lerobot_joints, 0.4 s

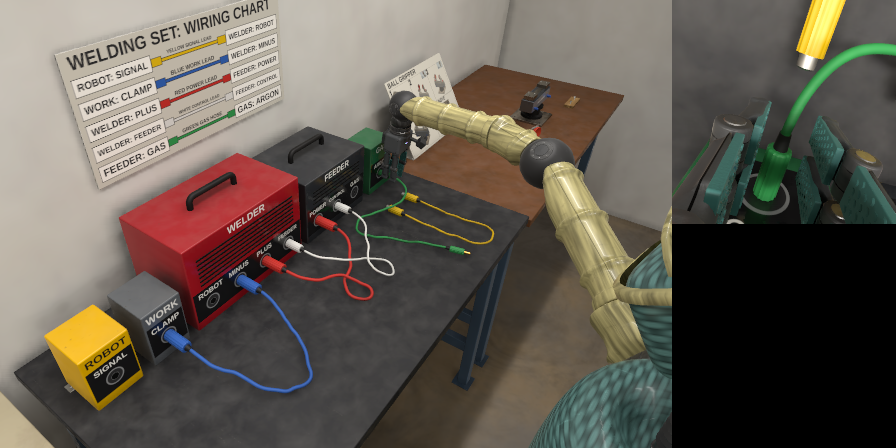R joints 116 43 40 43 -53 -79 -16, 925 -678 78, 9 1 -100, -8 100 1, 31. Torso joints 470. Base. Camera 147 524 932, 52 -61 -60, -76 -64 0
{"j1.pos": 115.6, "j2.pos": 43.3, "j3.pos": 39.9, "j4.pos": 42.8, "j5.pos": -52.5, "j6.pos": -78.8, "j7.pos": -15.6, "grip.pos": 28, "t1.pos": 469.6, "forward.pos": 0.0, "left.pos": 0.0, "turn_left.pos": 0.0}

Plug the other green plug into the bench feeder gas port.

{"j1.pos": 121.7, "j2.pos": 47.9, "j3.pos": 41.6, "j4.pos": 52.3, "j5.pos": -57.2, "j6.pos": -80.9, "j7.pos": -27.2, "grip.pos": 36, "t1.pos": 469.9, "forward.pos": 0.0, "left.pos": 0.0, "turn_left.pos": 0.0}
